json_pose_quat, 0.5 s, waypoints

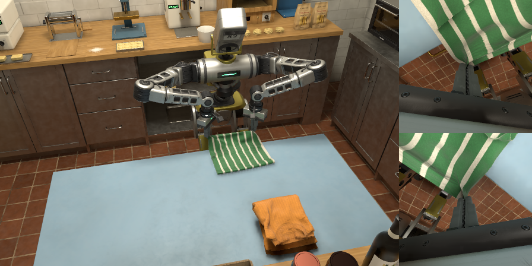R 278 -148 872, 0 0 -100, 76 -65 0, 2. L 278 94 871, 0 1 -100, -64 -76 0, 2. Base. Camera 1590 -397 1932, -78 12 -62, 18 98 -2
{"right": {"position": [0.278, -0.148, 0.872], "rotation": [0.000, 0.908, 0.419, 0.000], "gripper": 0.002}, "left": {"position": [0.278, 0.094, 0.871], "rotation": [0.002, -0.939, 0.343, 0.002], "gripper": 0.002}, "base": [0.000, 0.000, 0.000]}

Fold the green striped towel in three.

{"right": {"position": [0.292, -0.146, 0.896], "rotation": [-0.005, 0.908, 0.420, -0.010], "gripper": 0.000}, "left": {"position": [0.288, 0.094, 0.896], "rotation": [-0.003, -0.939, 0.343, 0.010], "gripper": 0.003}}
